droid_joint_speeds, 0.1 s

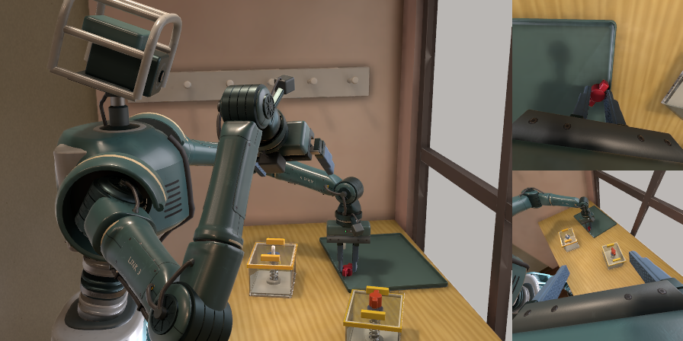R joints 61 60 -8 126 -69 91 -3, 356 -194 428, 38 70 -61, 91 -40 11, 110. L joints 72 44 -86 74 -100 78 -67, 538 299 28, 0 0 -100, -99 13 0, 25. Torso joints 476. Base. Camera 270 -1183 684, 2 97 -25, 100 -3 -2

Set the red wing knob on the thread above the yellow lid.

[0.00, 0.00, 0.00, 0.00, 0.00, 0.00, 0.00, 0.00, 0.14, 0.07, 0.05, 0.13, 0.05, 0.18, 0.13, 0.83, 0.000, 0.000, 0.000, 0.00]
